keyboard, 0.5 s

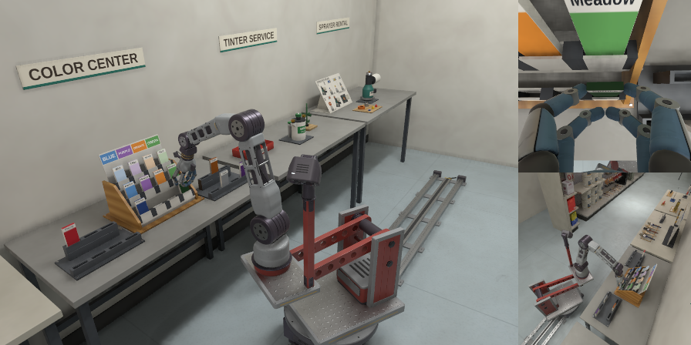R -411 787 1672, -25 95 19, 61 1 79, 50, tips 19 -32 146, 18 34 146, -18 8 141, -18 -8 141. Base. Camera 903, -2 41 91, 100 6 0

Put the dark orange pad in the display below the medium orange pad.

> d45 r49 w24 i3 j3 z7 thumb 0 -2 0 middle 0 20 5 ring 0 -20 5
